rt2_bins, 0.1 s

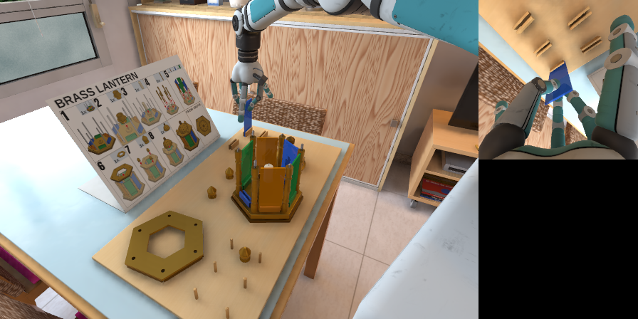R 767 -222 114, 0 0 -100, 94 34 0, 3, tips 0 -8 146, 104 -34 136, 6 8 148, -7 8 148, -104 -34 137. Camera 146 329 488, 63 -52 -58, -64 -77 -1

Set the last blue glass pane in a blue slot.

0 128 128 128 128 128 128 255 128 128 128 126 128 129 128 128 128 129 127 128 128 128 128
